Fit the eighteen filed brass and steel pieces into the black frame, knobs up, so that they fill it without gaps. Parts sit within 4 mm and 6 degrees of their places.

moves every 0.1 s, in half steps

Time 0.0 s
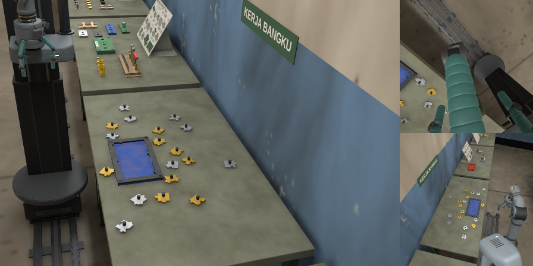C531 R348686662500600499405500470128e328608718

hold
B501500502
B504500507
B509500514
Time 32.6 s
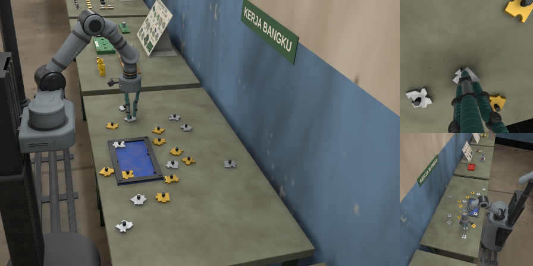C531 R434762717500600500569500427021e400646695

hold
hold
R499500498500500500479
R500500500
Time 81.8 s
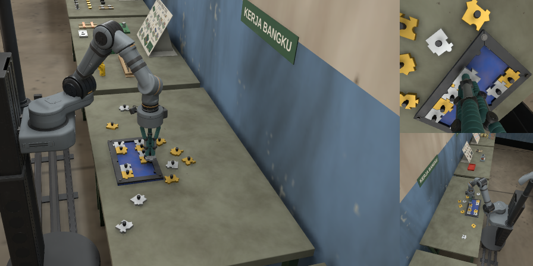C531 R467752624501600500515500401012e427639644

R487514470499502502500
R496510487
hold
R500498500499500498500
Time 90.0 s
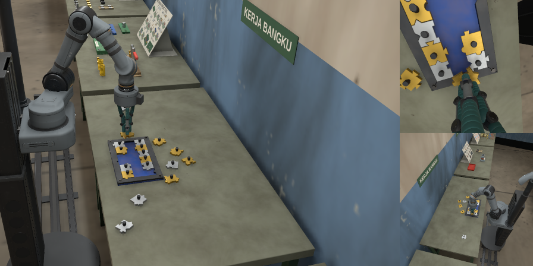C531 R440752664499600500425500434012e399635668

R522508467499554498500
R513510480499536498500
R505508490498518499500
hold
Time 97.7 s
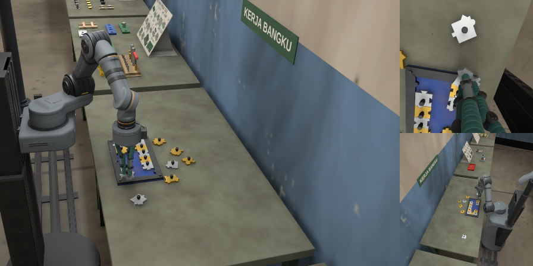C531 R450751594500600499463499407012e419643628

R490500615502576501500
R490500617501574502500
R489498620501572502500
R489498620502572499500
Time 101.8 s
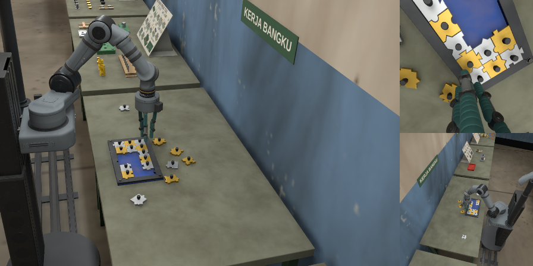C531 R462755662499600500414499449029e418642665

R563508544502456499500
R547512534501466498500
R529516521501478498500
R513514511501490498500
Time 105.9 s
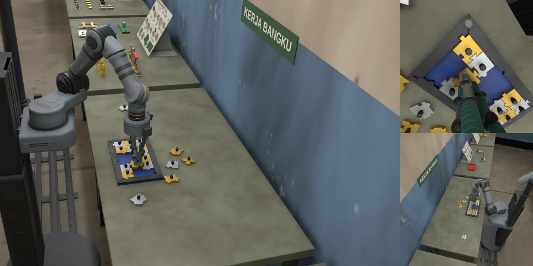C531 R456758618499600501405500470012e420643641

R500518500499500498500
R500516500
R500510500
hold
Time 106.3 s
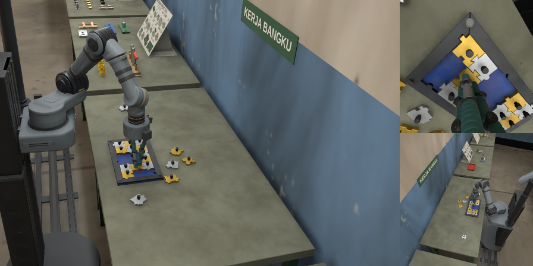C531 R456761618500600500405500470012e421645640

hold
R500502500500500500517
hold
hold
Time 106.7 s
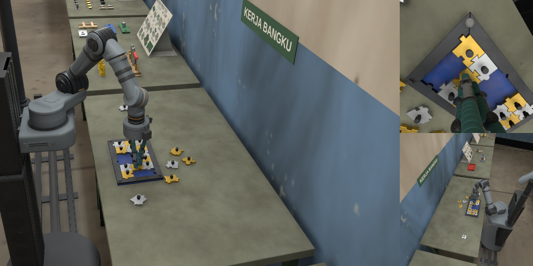C531 R456762618501600500405501470016e421645640

hold
hold
hold
R500492500
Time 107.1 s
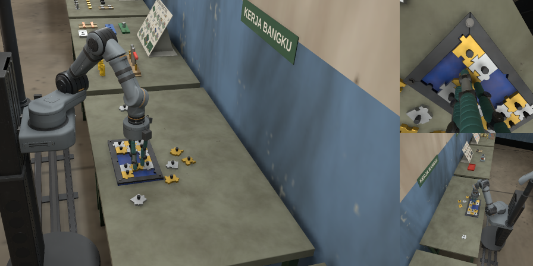C531 R456762618500600500405501470029e421645640

R500480500
R502472485500508500500
R507470458500522500500
R510478435501538502500
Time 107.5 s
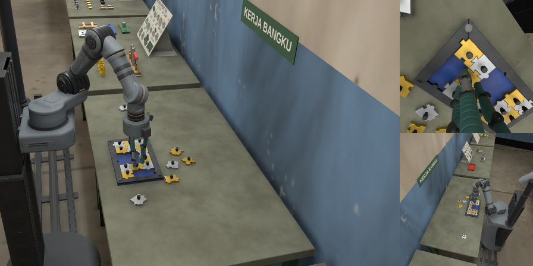C531 R456756614501600500403501477029e420643639

R513490415501554502500
R515498406500564500500
R513500402500570500500
R513500401500572500500
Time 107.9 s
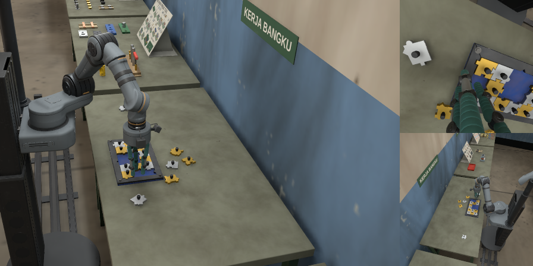C531 R459755595500600501403500523029e425646627

R515500402498570501500
R515502408498564501500
R513508415498554499500
R510512433498540499500
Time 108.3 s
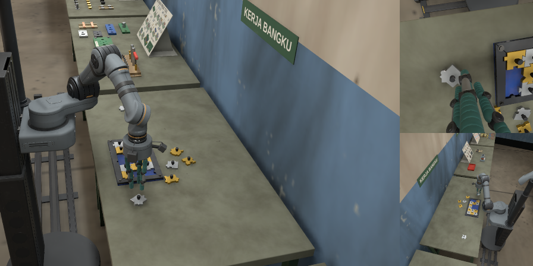C531 R462755576499600501421499562029e430651613

R507516458499526498500e509524473
R503514480499514498500e502516487
Re501506498
hold
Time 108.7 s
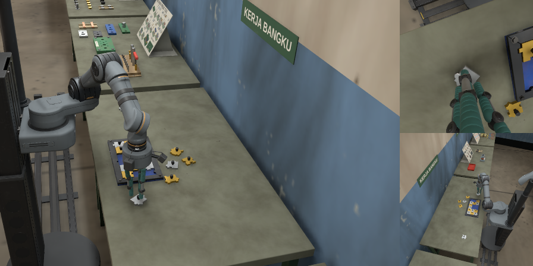C531 R463758568500600501434499575029e432655609

hold
hold
R503510503
R506518505498500501493
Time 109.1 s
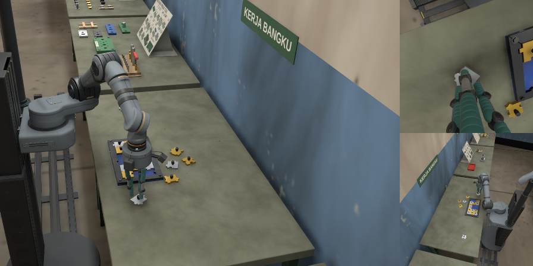C531 R463758568500600500433500575029e432655609

R505522503
R502520501500500500471
R500514500
hold
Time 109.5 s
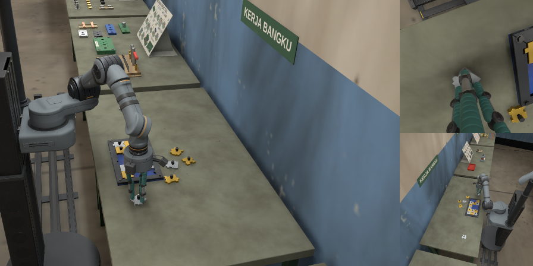C531 R464763569500600500434500575026e433657608

hold
hold
hold
hold
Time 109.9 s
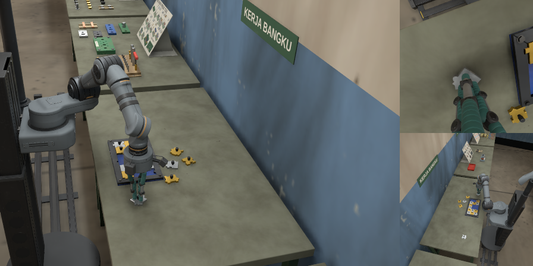C531 R464763569500600500434500575012e433657608

hold
R500498500
R500486500
R501472502500496500500
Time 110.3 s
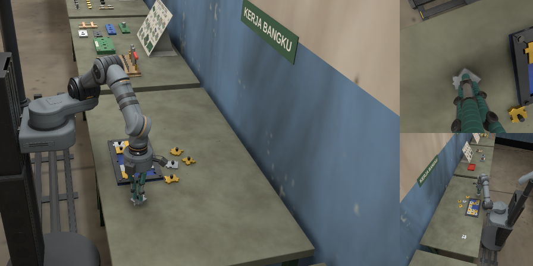C531 R464762569500600500434500575012e433657608

R500458506500480500500
R498452513500464500500
R497460526500446500500
R495476539500432500500
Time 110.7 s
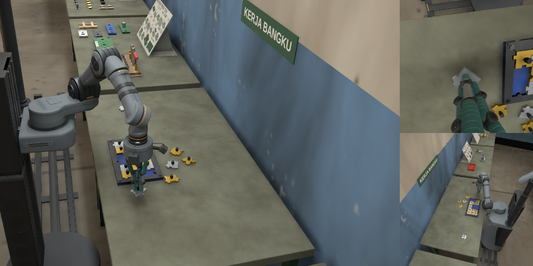C531 R463753572500600500416501555012e431651613

R494488543500426500500
R496492543502424499500
R497496538502426501500
R497500538501428502500
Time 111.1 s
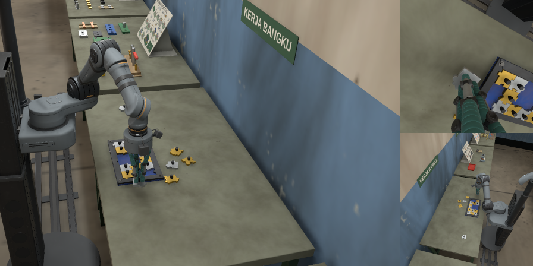C531 R462751581500600500400500502012e429647619

R496500537500426500500e491494527
R494498537502426499500
R495498539502426499500
R497498538500424500500
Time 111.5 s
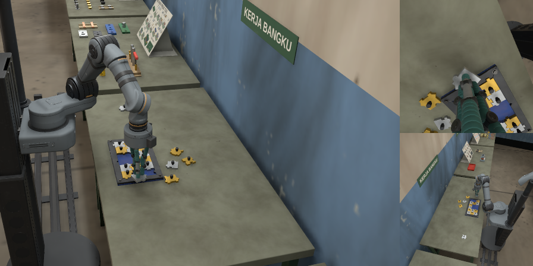C531 R461751588500600500411500455012e426645625

R497500538501424502500
R495500539502424501500
R495500541502424499500
R496500543502424499500
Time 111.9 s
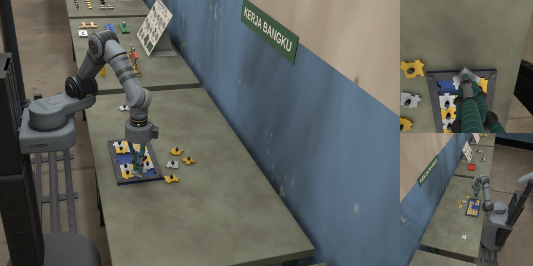C531 R460752598500600500456500410012e425643630

R494502545500426500500
R496506543500432500500
R495510533500448500500
R498510521502466501500
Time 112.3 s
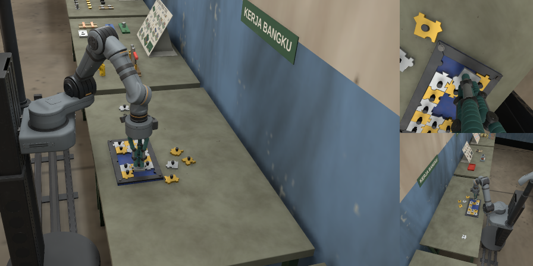C531 R459753607500600500504500400012e424641635

R498506509502484501500
R501502502500494500500
hold
hold
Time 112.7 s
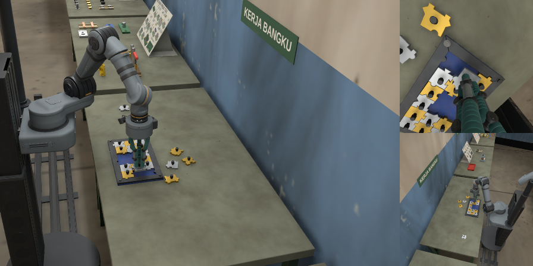C531 R459754608500600500513500401012e424641635

R497504497500502500500
R496510495
R497516497500502500500
R498518499
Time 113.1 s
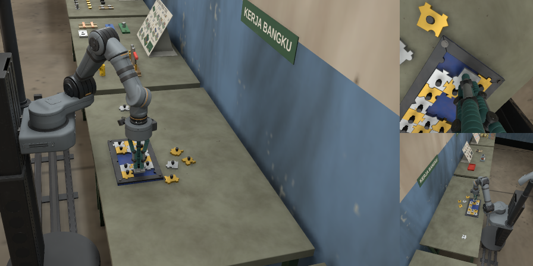C531 R459756607500600500511500401012e425642634

R500518500
R500516500
R500516500
R500516500
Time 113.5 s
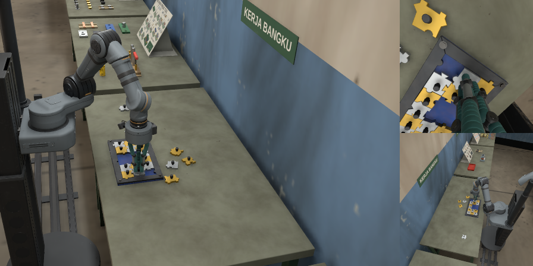C531 R459760607500600500511500401012e426644633

R500510500
hold
hold
R500500500500500500517
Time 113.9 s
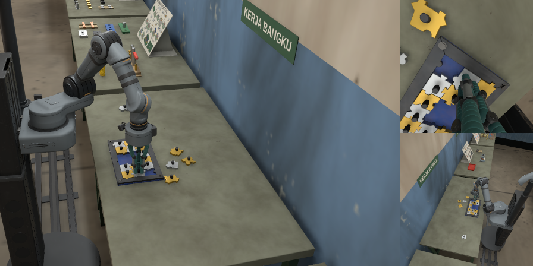C531 R459761607500600500511500401012e427645632

hold
hold
hold
hold
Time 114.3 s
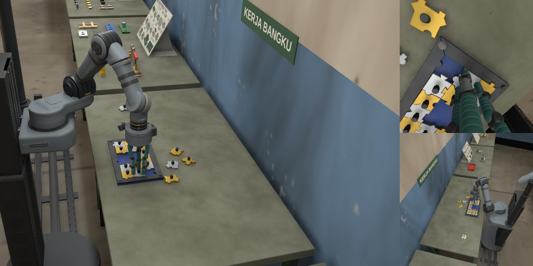C531 R459761607500600500511500401029e427645632

hold
R500492500
R500480500
R494472516500496500500
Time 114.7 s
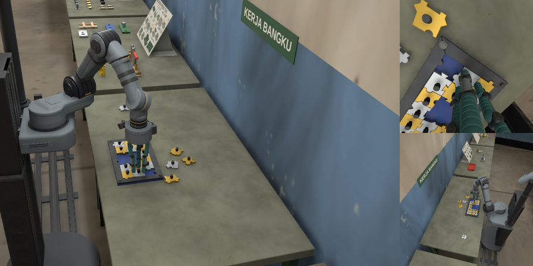C531 R459759608500600500512500401029e426644633

R488470545500488500500
R480478575500478500500
R475490593500472500500
R472498604500466500500
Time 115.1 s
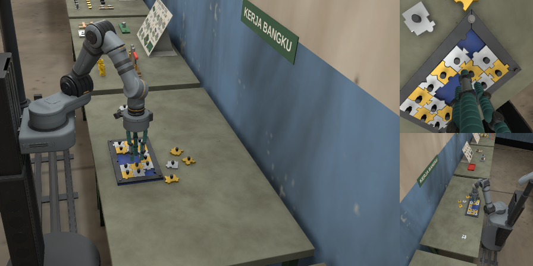C531 R454755624500600500529499404029e419639644

R470500613500462500500
R468500620501458502500
R469500622501454502500e459494568
R468500620502452501500e456498565
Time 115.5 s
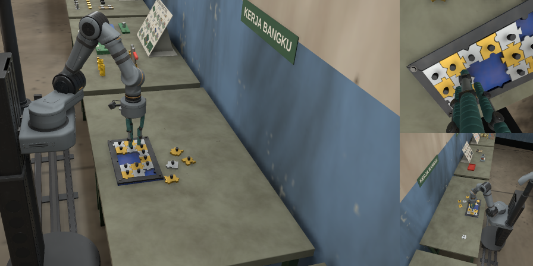C531 R448755651500600499558499419029e411636659

R468500620502450501500
R468500620502450499500
R470500619500450500500
R468500620500448500500
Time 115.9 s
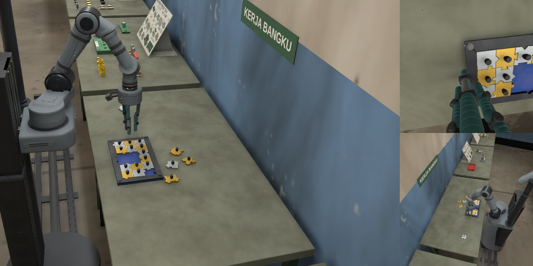C531 R440755677500600499584499446029e403636672

R469500622502448501500
R470500619502450501500
R472500618502450501500
R470500621502452501500
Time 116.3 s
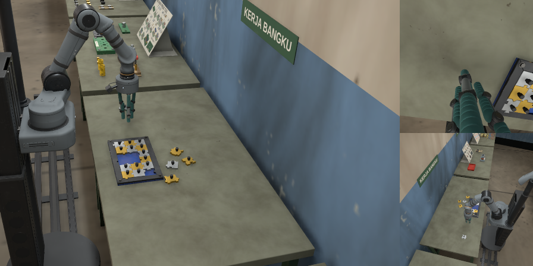C531 R434755700500600499597500477029e398637684

R469500622502454501500
R470500619504456499500
R471500617504460499500
R475502607502466501500e486528554
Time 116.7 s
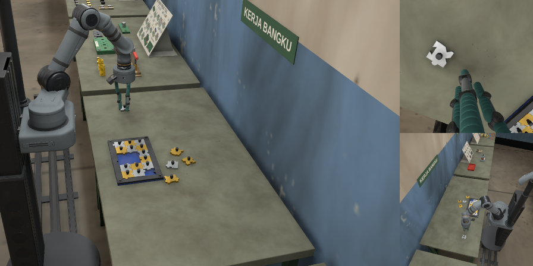C531 R426755729501600499599500514029e394641697

R480506595502472501500
R485512571502480501500
R492516544504488501500
R498516521504494499500
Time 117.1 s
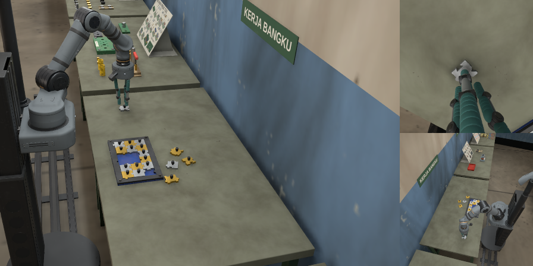C531 R423757742500600499596500526029e393647707

hold
hold
hold
hold
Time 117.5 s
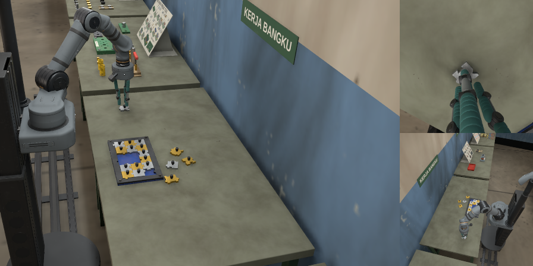C531 R423758742500600500596500527029e393647707

hold
R503502503
R502504508
R502508508
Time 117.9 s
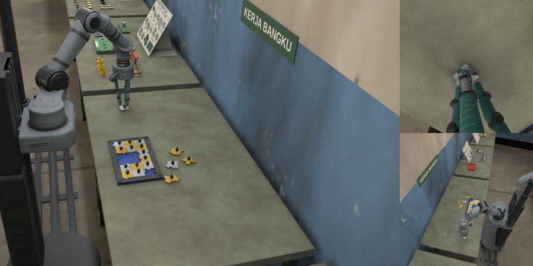C531 R423759744500600500596500527029e394648708

R501512504500498500493
R500518500
R499520498501500502471
hold
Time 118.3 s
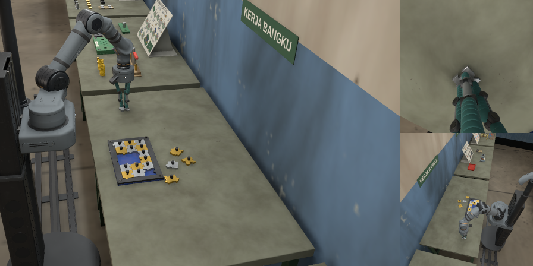C531 R423762744500600500596500528013e395649709

R500504500
hold
hold
hold
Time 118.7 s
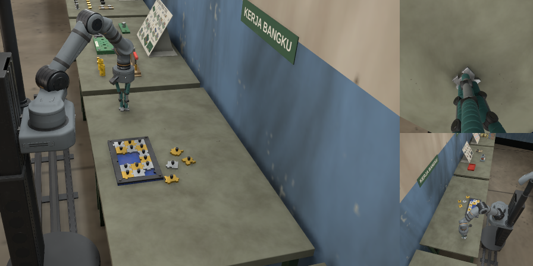C531 R423762744500600500596500528012e395650709

R500498500
R500488500
R501472498499502498500
R504454486499512498500
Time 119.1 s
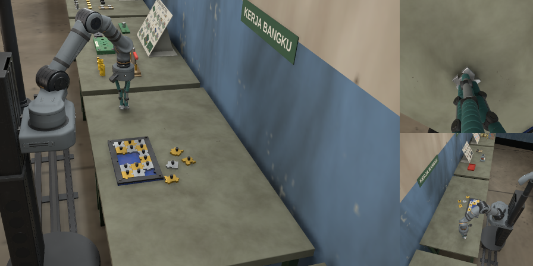C531 R423760743500600500596500527012e394648708

R508446469500524500500
R514460442501540502500
R520480417499554502500
R524492404498564501500
